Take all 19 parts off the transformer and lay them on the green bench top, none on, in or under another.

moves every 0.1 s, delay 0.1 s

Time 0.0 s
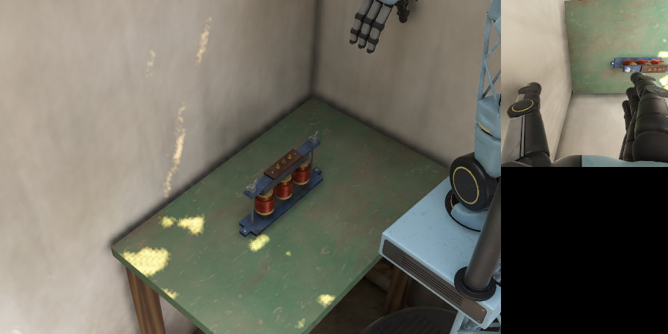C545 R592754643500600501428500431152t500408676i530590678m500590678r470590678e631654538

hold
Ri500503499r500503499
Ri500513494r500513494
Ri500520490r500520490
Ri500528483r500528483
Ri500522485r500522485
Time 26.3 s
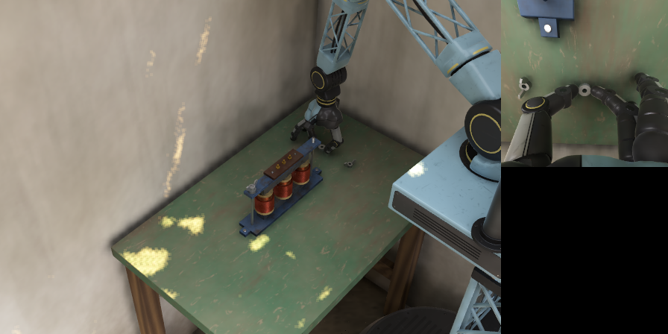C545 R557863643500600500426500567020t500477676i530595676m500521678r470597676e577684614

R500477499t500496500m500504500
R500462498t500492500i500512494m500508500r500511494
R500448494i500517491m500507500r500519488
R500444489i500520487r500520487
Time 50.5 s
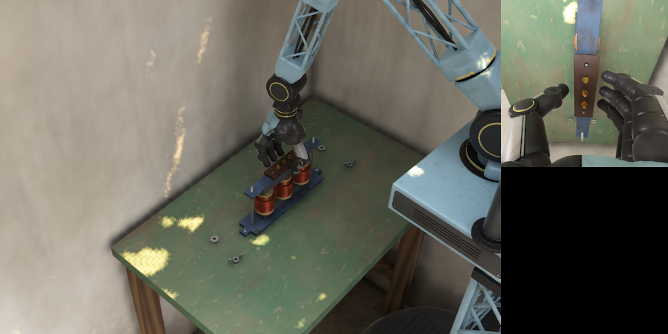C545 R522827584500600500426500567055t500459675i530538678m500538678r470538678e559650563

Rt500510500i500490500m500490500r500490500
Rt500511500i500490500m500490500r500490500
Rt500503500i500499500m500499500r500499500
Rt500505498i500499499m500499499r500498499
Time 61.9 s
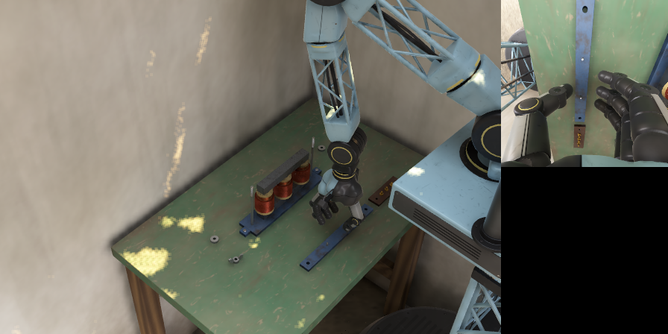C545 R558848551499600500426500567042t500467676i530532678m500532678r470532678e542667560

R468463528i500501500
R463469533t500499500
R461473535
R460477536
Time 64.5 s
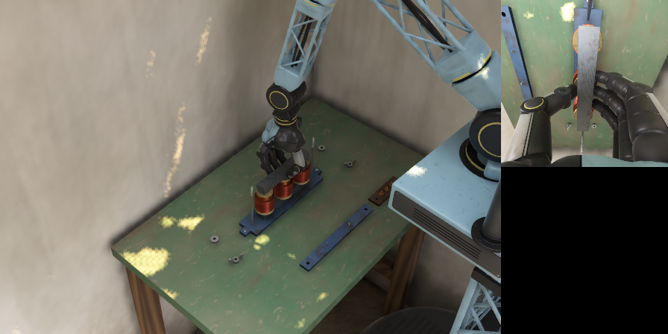C545 R522834584500600500426500567023t500477674i530524677m500524678r470524678e555655565

R504488490i500488497m500488497
R508482479
R512482463i500489497
R515491449
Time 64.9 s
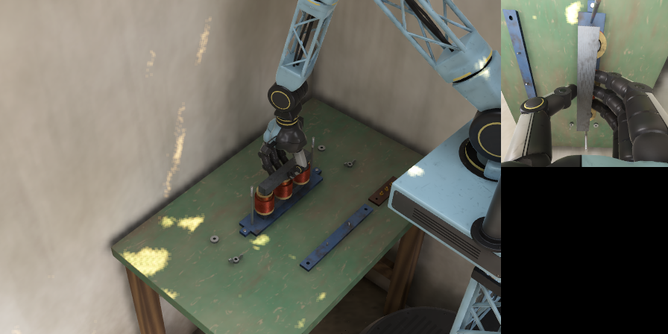C545 R525830579500600500426500567022t500477675i530523678m500523678r470523678e557650559

R513500442
R510505441
R506506442
R504508441
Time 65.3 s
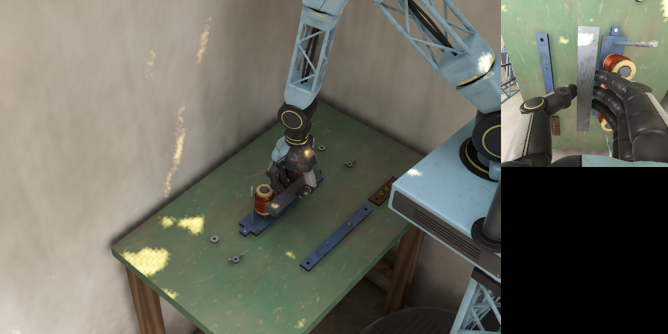C545 R529831555500600500426500567022t500477675i530523678m500523678r470523678e551649544

R500509441
R496511442
R492512443
R489514444
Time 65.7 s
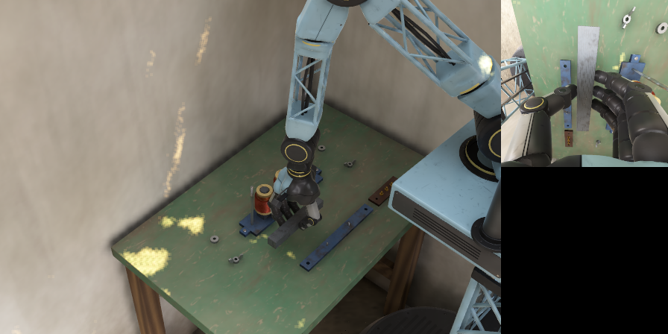C545 R529836534500600500426500567022t500477675i530523678m500523678r470523678e546652531

R485516446
R482519448
R480525452
R479530457
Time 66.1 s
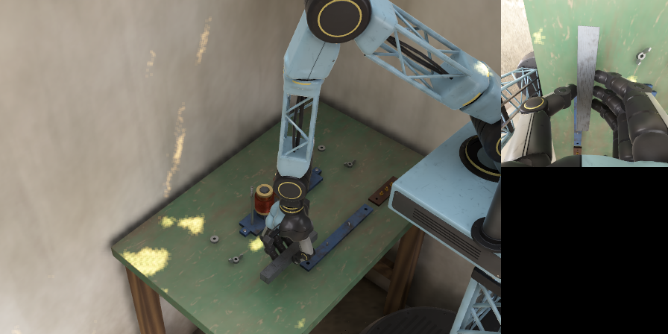C545 R523844512500600500426500567022t500477675i530523678m500523678r470523678e539660511

R482534470
R488535482
R495526493
R498514498
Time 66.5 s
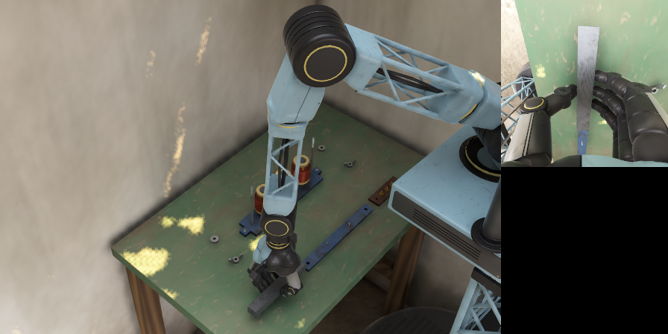C545 R515860498501600500426501567022t500477675i530523678m500523678r470523678e529678499

R500503501
hold
hold
hold
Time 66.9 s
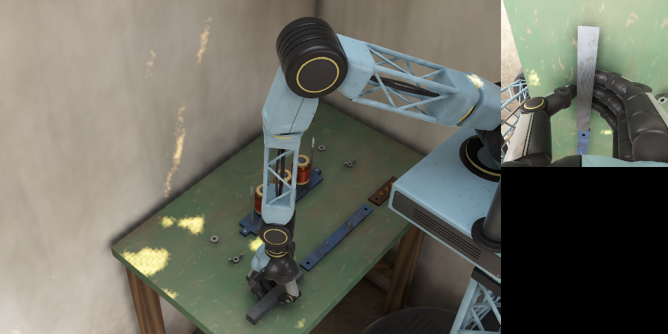C545 R515863498500600500426500567022t500477675i530523678m500523678r470523677e528679499

R500500501t500510497i500494498m500494498r500494499
Rt500501500i500499500m500499500r500499500
R500499501t500499500i500501500m500501500r500501500
hold
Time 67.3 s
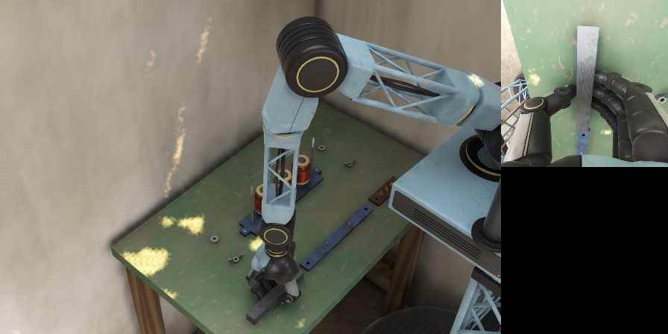C545 R515863498500600500426500567025t500475675i530523678m500523678r470523678e528679500

R501497500t500500499i500501500m500501500r500501500
R501492501t500500499i500502500m500502500r500502500
R503479503t500496500i500505500m500505500r500505500
R507467508t500491500i500508500m500509500r500508500
R515463520t500487501i500511500m500511500r500511500
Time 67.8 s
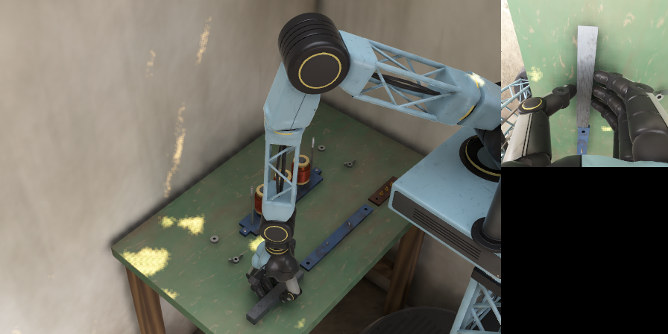C545 R515857499500600500426500567031t500473675i530527678m500527678r470527678e532672501

R523467533t500487501i500512500m500512500r500512500
R526473542t500489501i500511500m500510500r500511501
R526478546i500507500r500507500
R525482548
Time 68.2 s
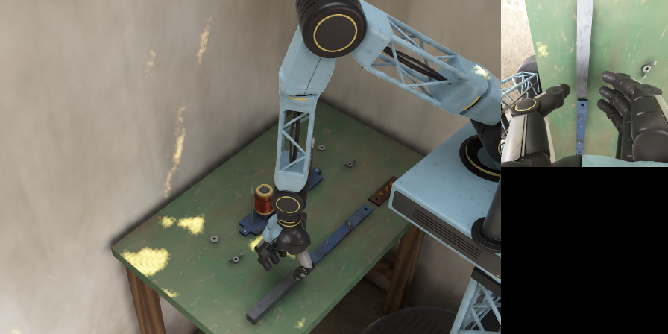C545 R524845512499600500426500567057t500459676i530540678m500540678r470540678e539660515

R523485550
R521487551
R519488552
R516489553
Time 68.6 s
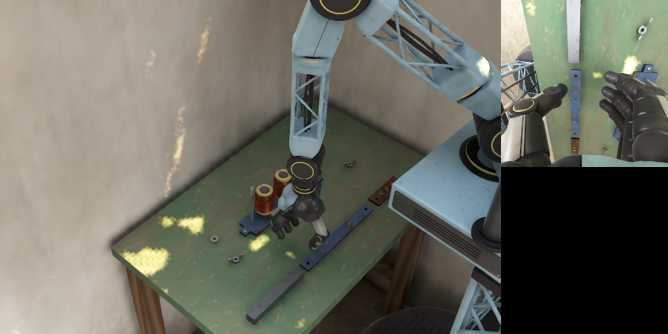C545 R533839530499600500426500567061t500457676i530542678m500541678r470542678e543655530

R513489554
R511490555
R508491555
R506492556
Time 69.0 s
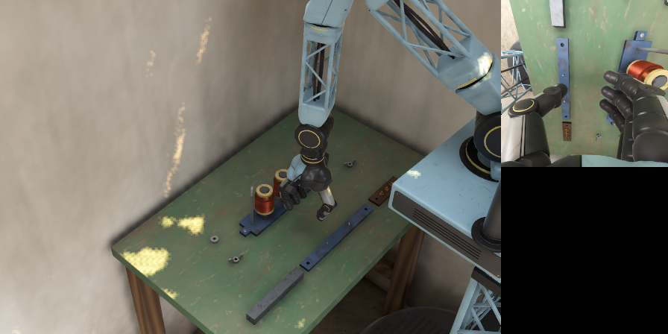C545 R539834555500600500426500567061t500457676i530542678m500541678r470542678e553650553

R503493556
R501494556
R497495557
R494496557
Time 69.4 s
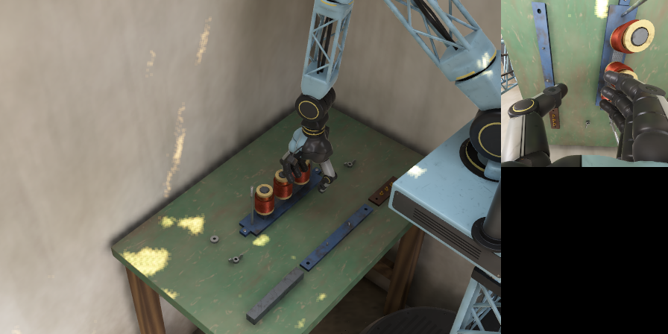C545 R540832575500600500426500567061t500457676i530542678m500542678r470542678e560649564

R492499553
R492509540
R494519526
R496520512
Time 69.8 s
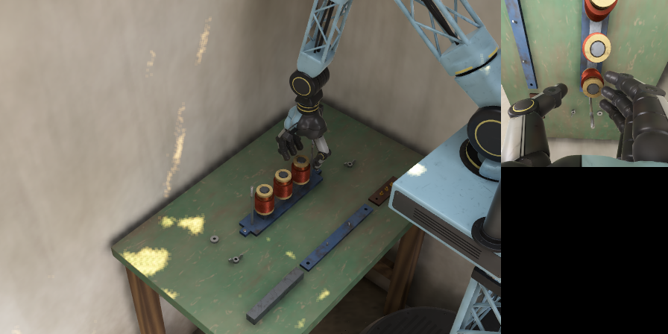C545 R537833597500600499426501567061t500457676i530542678m500542678r470542678e564655579

R498515504
R500507499
hold
hold
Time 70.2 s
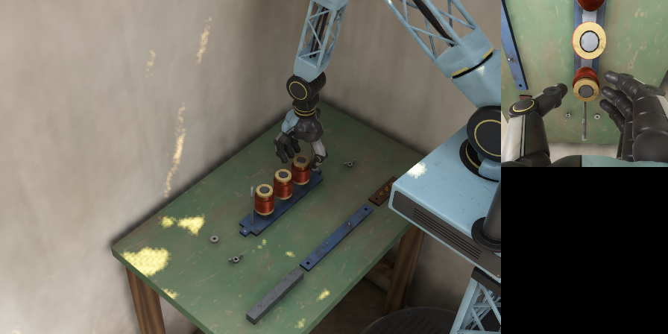C545 R536838599500600500426500567061t500457676i530542678m500542678r470542678e562658580

hold
Rt500504500i500496500m500496500r500497500
Rt500507500i500493500m500493500r500493500
Rt500511500i500490500m500490500r500490500
Rt500512500i500489500m500489500r500489500
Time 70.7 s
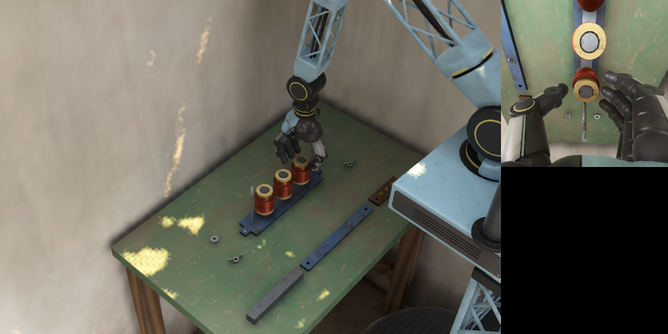C545 R536838599500600500426500567056t500459676i530539678m500539678r470540678e562658580

Rt500512500i500488500m500488500r500488500
R501500500t500506499i500495500m500500499r500495500
Rt500500499i500495500m500501499r500495500
Rt500505498i500499499m500494498r500500499
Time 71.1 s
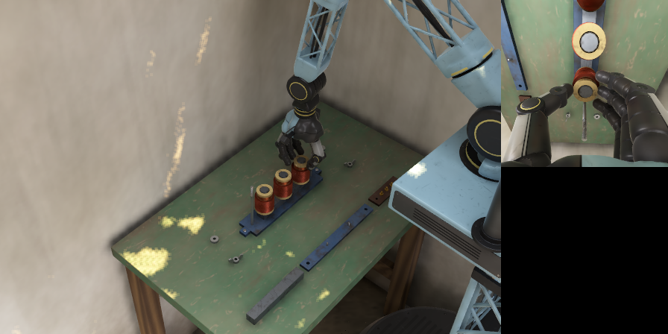C545 R536838599500600500426500567043t500468677i530527678m500534679r470527678e562658580

Rt500507498i500498499m500490498r500498499
Rt500511497i500497499m500489498r500497499
R500499500t500512497i500497499m500489498
R500496500t500511497
